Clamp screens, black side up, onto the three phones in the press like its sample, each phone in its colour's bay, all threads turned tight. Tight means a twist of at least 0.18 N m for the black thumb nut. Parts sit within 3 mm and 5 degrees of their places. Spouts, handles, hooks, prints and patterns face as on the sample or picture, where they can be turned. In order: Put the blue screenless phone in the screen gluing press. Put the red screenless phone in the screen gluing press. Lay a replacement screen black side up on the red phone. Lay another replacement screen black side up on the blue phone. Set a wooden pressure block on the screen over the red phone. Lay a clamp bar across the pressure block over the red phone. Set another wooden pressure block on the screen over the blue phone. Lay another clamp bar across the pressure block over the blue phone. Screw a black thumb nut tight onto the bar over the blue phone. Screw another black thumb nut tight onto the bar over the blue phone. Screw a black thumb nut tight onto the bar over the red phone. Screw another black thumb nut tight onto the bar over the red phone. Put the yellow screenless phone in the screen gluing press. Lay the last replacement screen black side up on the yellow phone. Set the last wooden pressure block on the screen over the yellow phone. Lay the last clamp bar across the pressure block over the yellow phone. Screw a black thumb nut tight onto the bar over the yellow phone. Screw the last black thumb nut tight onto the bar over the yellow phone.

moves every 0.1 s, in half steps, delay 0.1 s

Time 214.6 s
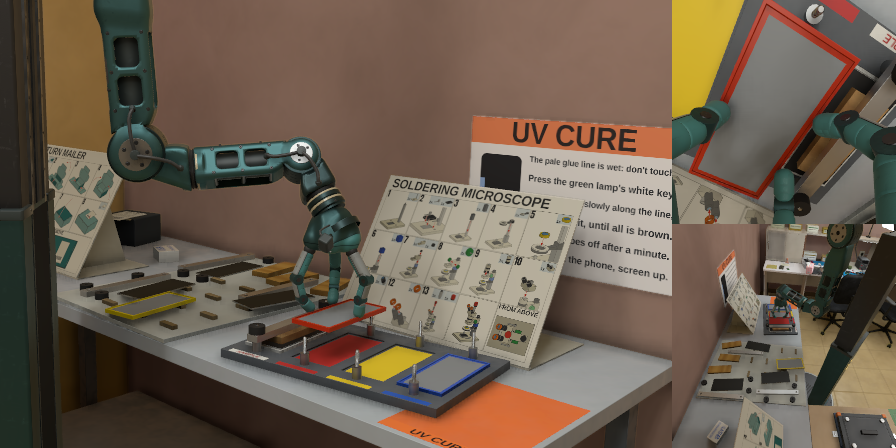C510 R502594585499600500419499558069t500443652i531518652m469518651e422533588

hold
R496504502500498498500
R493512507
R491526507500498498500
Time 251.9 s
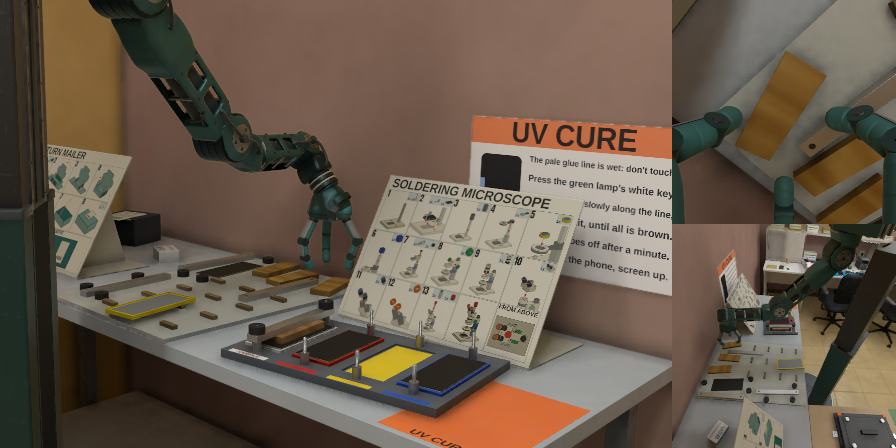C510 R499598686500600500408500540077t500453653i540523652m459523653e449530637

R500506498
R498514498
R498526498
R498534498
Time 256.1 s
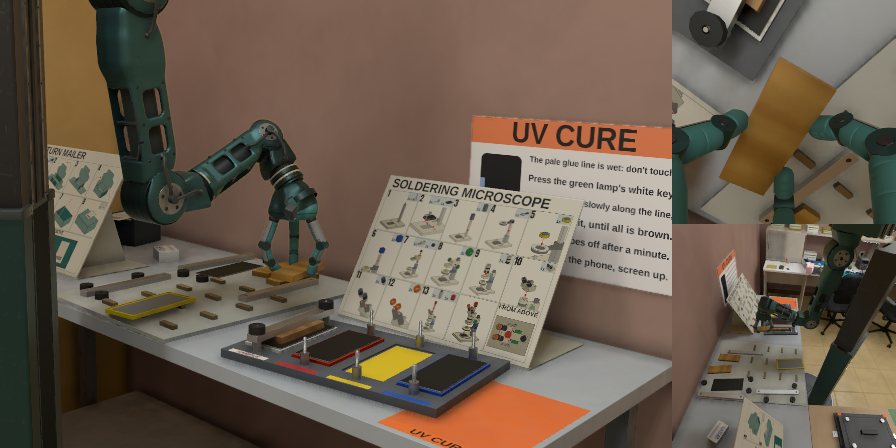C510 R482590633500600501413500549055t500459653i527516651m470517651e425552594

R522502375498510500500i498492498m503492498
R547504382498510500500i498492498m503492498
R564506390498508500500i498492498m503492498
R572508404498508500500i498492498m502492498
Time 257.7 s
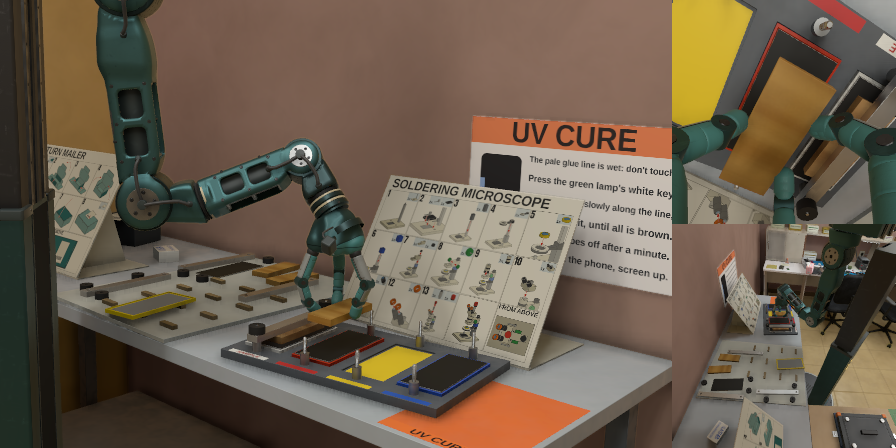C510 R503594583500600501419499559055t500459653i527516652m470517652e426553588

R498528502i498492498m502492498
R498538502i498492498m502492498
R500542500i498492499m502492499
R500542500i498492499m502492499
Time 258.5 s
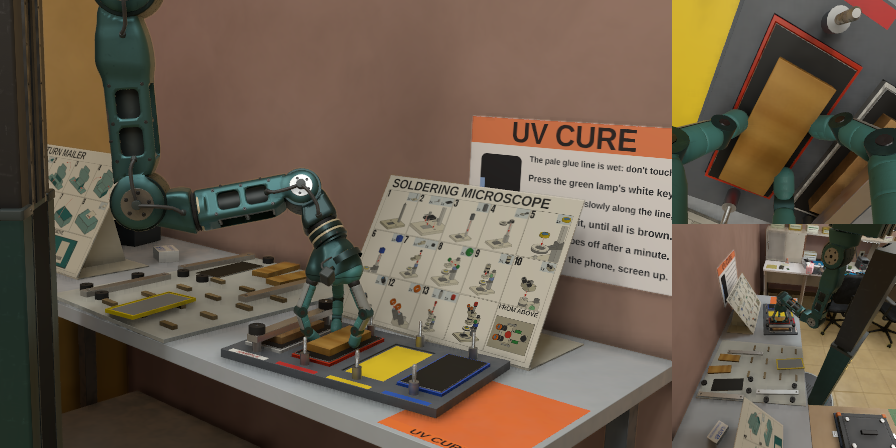C510 R503606583501600500420501559055t500459653i527516652m470517651e423553588

Rt500499500i501501500m499501500
Rt500499500i502501500m498501500
Rt500498500i503502500m497501500
Rt500495500i507504500m494504500
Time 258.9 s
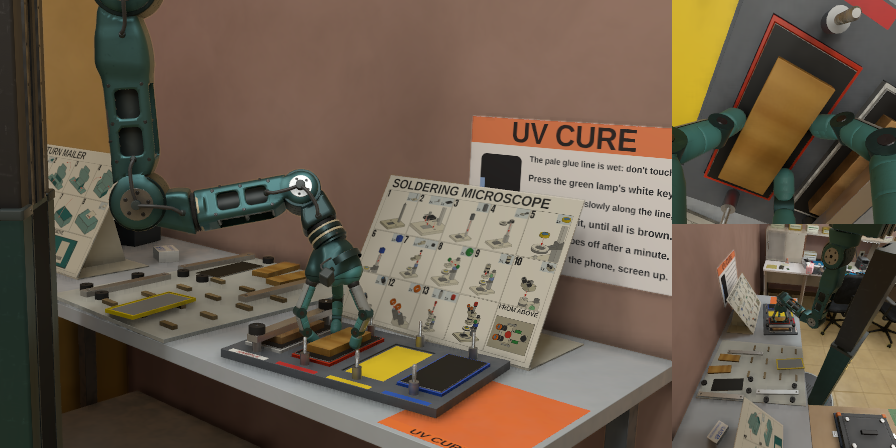C510 R503606583501600500420501559059t500456653i529517652m468518652e423553588

Rt500495499i510506500m493504500
Rt500499499i508505500
Rt500502499
Rt500503500m499501501
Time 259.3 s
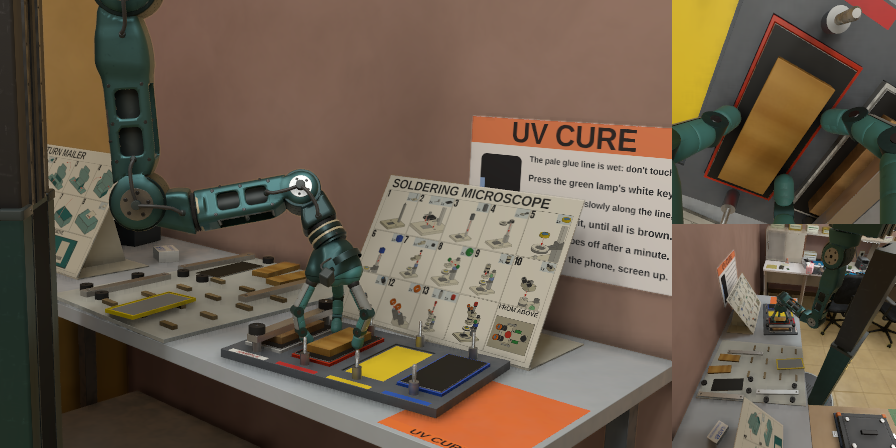C510 R503606583501600500420501559074t500452652i538522652m462522652e423553588

R504500498500496500500
R506500495500494502500
R506500495t500501500
hold
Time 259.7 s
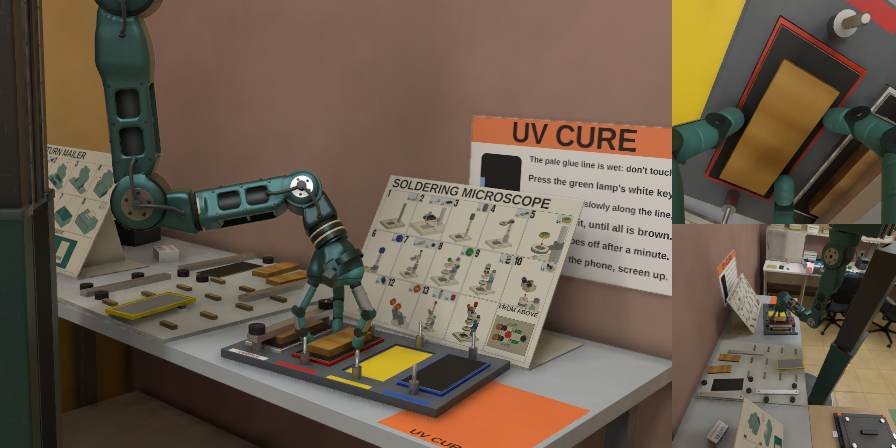C510 R504606583500600500418500557073t500455652i539522652m461522653e423553588

R500498500
R498496502
hold
hold
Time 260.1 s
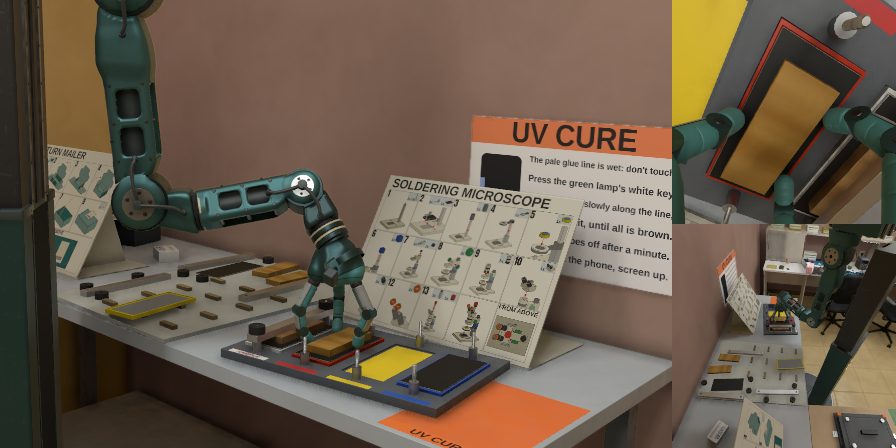C510 R504606583500600500418500557073t500455652i539522652m461522653e424553588

hold
R500490500
R498476502
R497460508
R494448519t500503500i498499500m503499500
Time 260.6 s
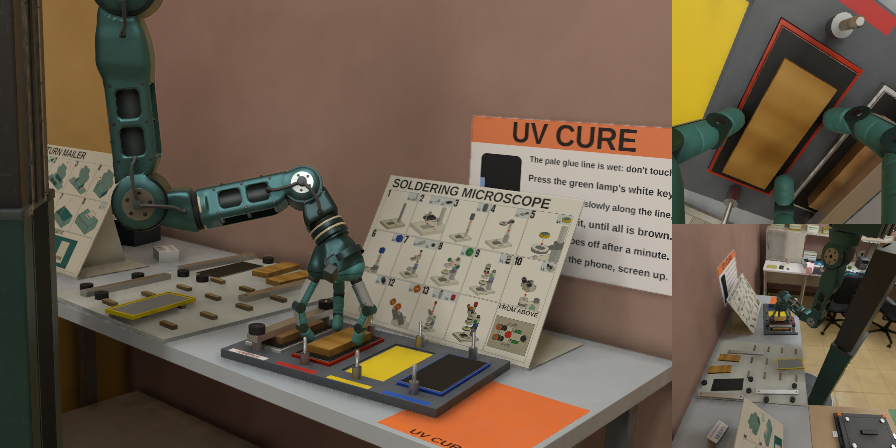C510 R504604583500600500418500557073t500455652i539522652m461522653e424553588

R485446544500502500500t500508500i493496500m507496500
R476452571t500512500i490494500m511494500
R464464596500504500500t500512500i490494500m511494500
R460476613t500511500i490494500m510494500
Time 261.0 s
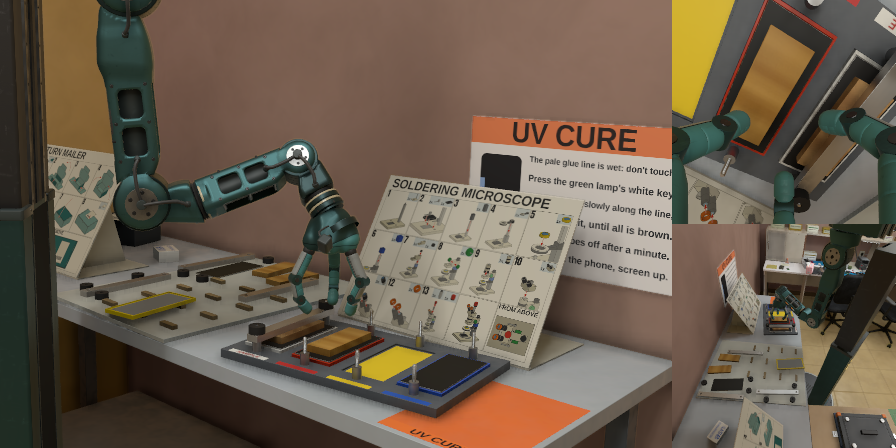C510 R500592594501600500419501558056t500464653i532518652m469518653e424553589

R457488621502504502500t500503499i496498499m504498499
R457496623502504502500t500501500i499500500m502499500
R457500623500504502500t500501500i500500501m501499500
R457502623500504502500t500505499i495497499m505497498
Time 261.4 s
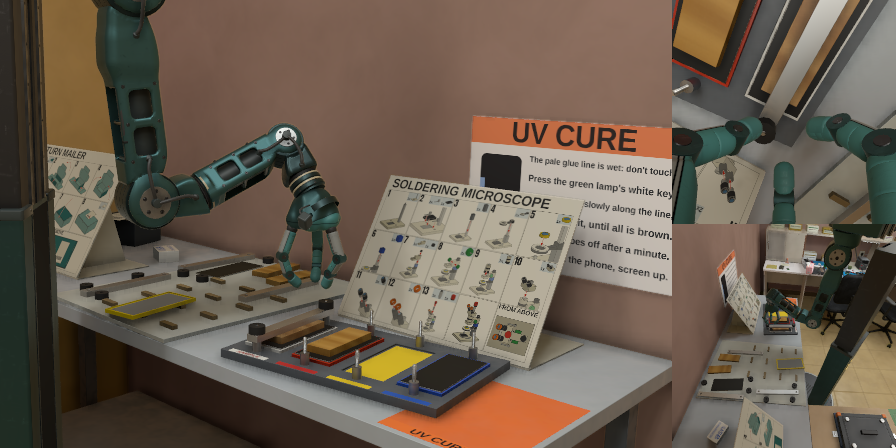C510 R492590615501600500420501560043t500470652i526515652m475515652e425552591

R457504623502504502500t500501500i499499500m502499500
R457508623502504502500t500501500i498499500m502499500
R457510623500504502500t500503499i496497499m505497499
R457512621500504502500t500501500i499499500m501499500
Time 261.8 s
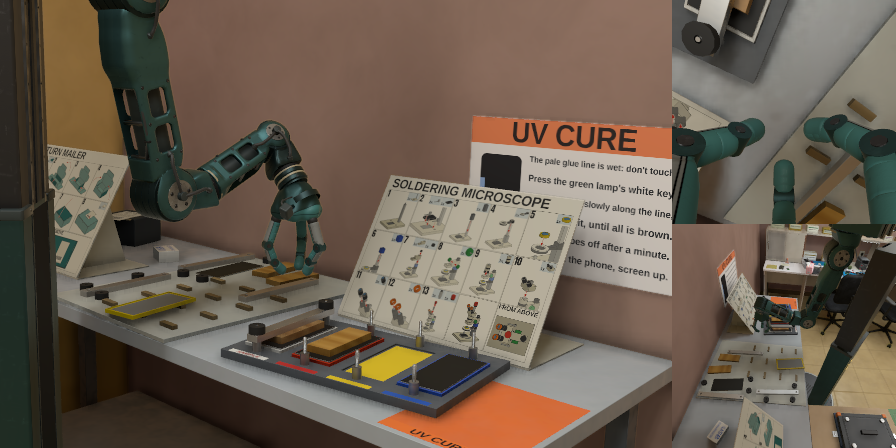C510 R483591641501600500422501562038t500473652i524514652m477513652e430551601

R460516611502504502500t500499501i500500501m498501501
R465518598502504502500t500498501i502501501
R473520579
R479520563502502500500
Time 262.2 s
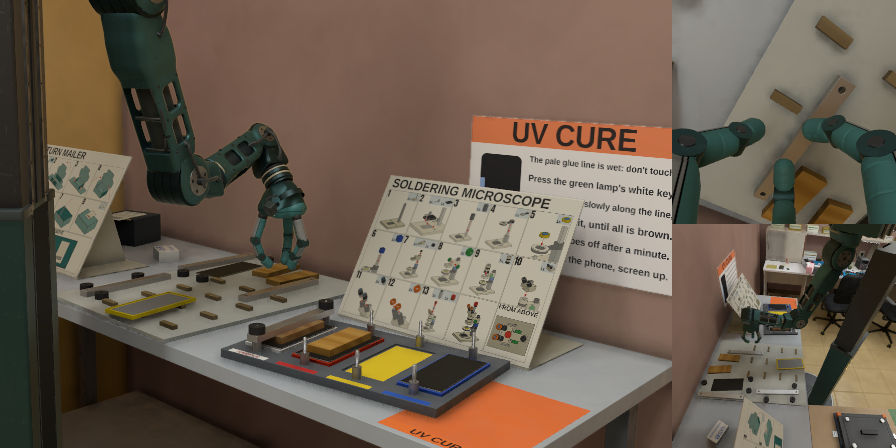C510 R475594664500600500424500565037t500473652i523513653m477513653e433546617

R485520542
R491516525
R495508511
R498502504
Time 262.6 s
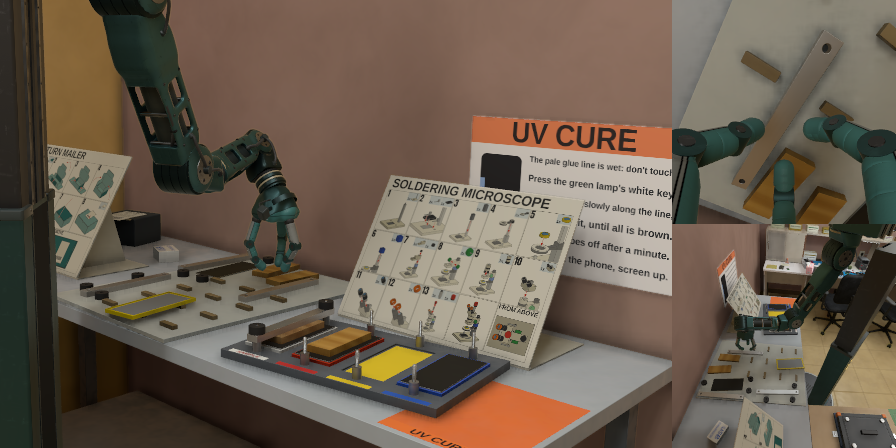C510 R471598674500600500424500565038t500473652i524514653m477514653e434543624

hold
hold
R500506500t500501500i499499500m502499500
R500516502m501500500
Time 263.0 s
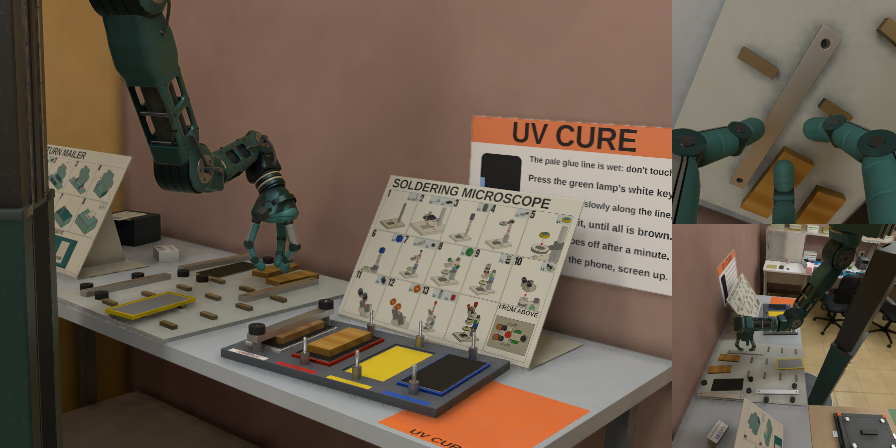C510 R471598674500600500424500565038t500473652i523514653m477513653e434543624

R500528502
R500534502
R500540500
R500538500
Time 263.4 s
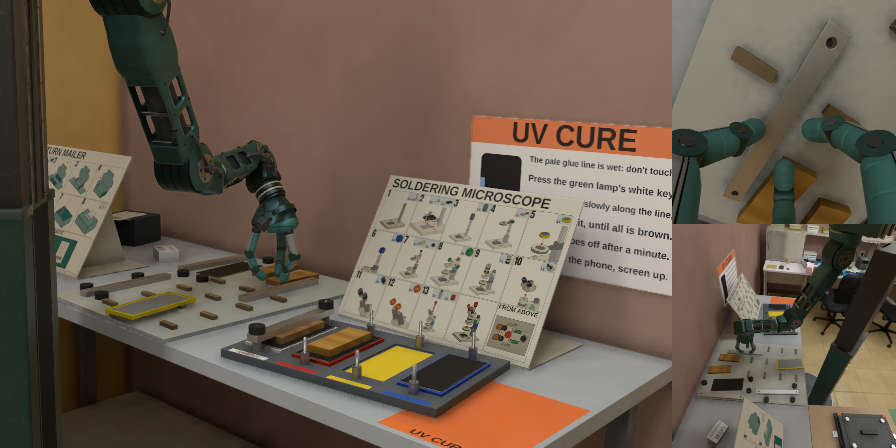C510 R471604675500600500424500565036t500474652i522513653m477513653e434543625

R500530500
R500520500
R500510500
hold
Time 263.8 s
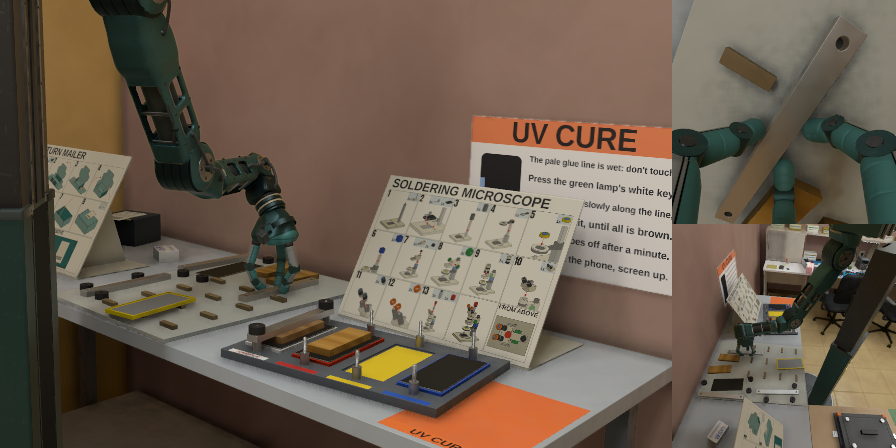C510 R471610675500600500424500565036t500474652i522513653m478513653e434542625

Rt500503500i497499500m503498500
Rt500508500i493496500m508496500
Rt500512500i489494500m511494500
Rt500499500i489494500m509495500
Rt500505497i496497497m505497497
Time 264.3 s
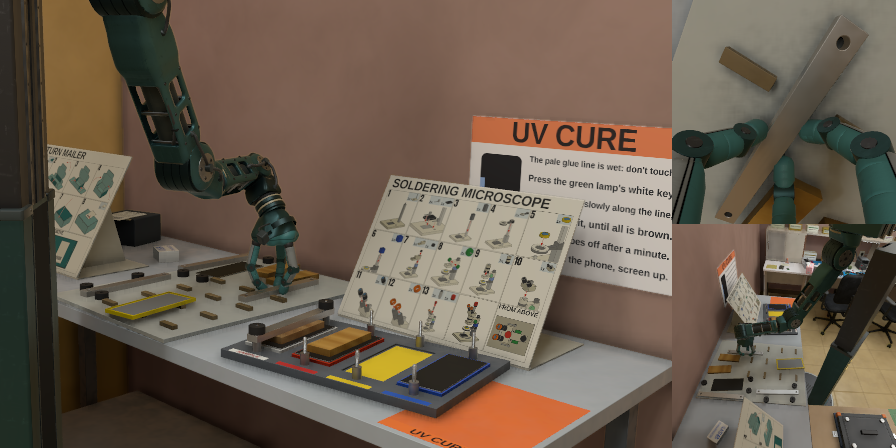C510 R471610675500600501424500565029t500476654i519511654m481511654e434542625

Rt500510494i491495493m509495493
Rt500516493i490494492m510494492
Ri491494494m509494494
Rt500513495i490494495m510494495
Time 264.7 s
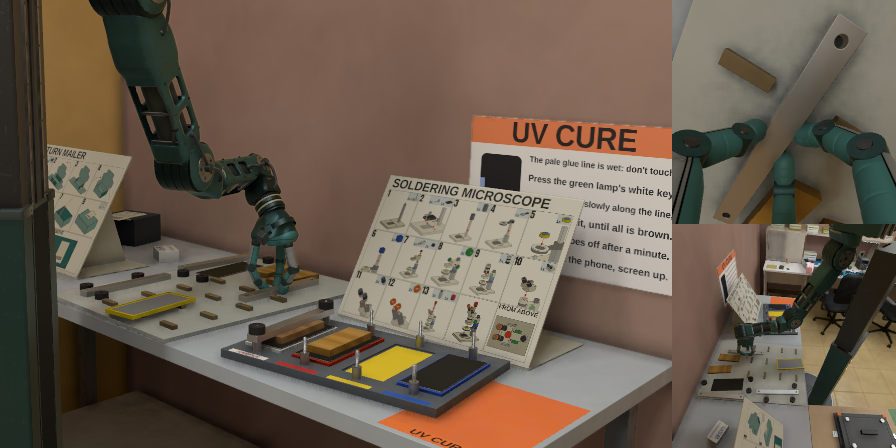C510 R471610675500600500424500565023t500475653i515509651m485509651e434543625

Rm510494495
hold
hold
R502490500
R502476500
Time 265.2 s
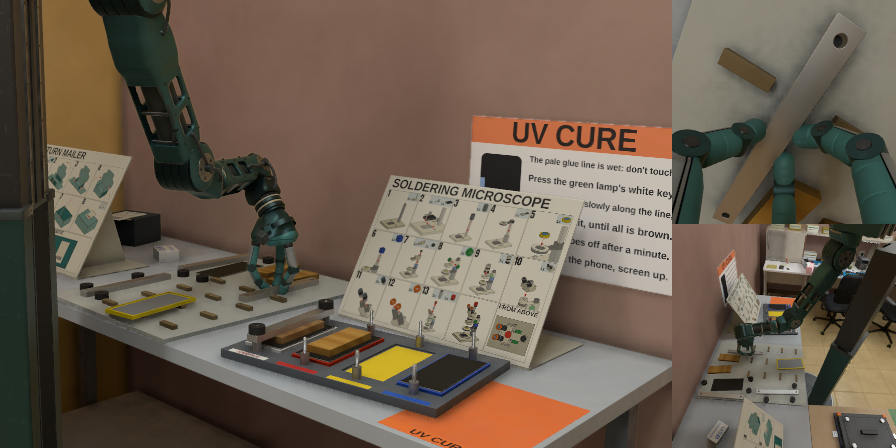C510 R471610675500600500424500565022t500475653i514508651m486508651e434542625

R501458494
R502442482
R505438453500498500500
R508442423500496500500
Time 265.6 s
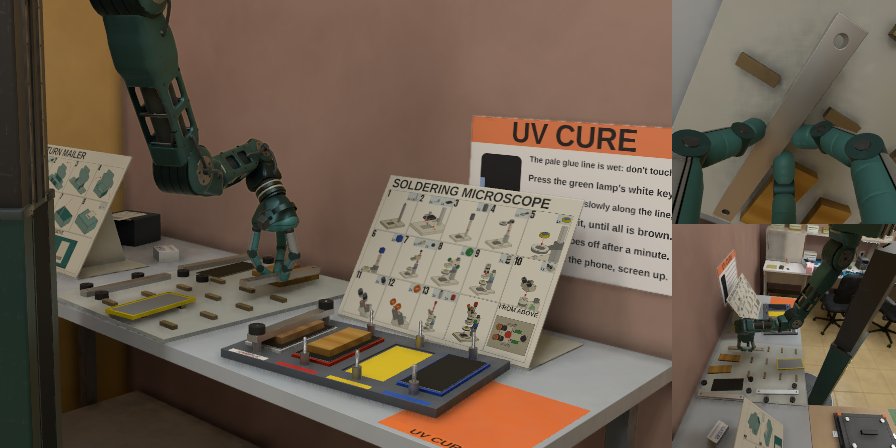C510 R472600672500600501424500565021t500474653i513508650m487508650e434544623

R510454392
R512464376500496500500
R514474368
R516482367498496500500
